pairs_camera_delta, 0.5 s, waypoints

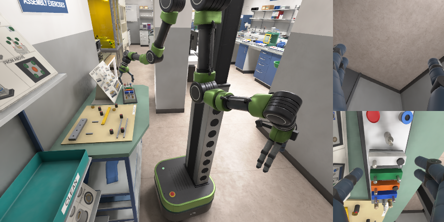R -367 -272 1513, 15 90 40, 91 -29 31, 84, tips 0 -51 146, 12 49 146, -12 50 147. L 391 168 596, 4 88 47, 81 -30 50, 126, tips 0 75 145, 12 -74 147, -12 -74 147. Base. Camera 649, 2 -86 -51

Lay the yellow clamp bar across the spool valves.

R: position x=+1 y=-14 z=-10 rotation rx=-0.2 ry=+0.1 rz=-0.2 grip=+1 thumb thumb_x=+0 thumb_y=-1 thumb_z=+0 index index_x=+0 index_y=+0 index_z=+0 middle middle_x=+0 middle_y=+1 middle_z=+0 | L: position x=+0 y=+0 z=+0 | base forward=+0 left=+0 turn_left=+0.0
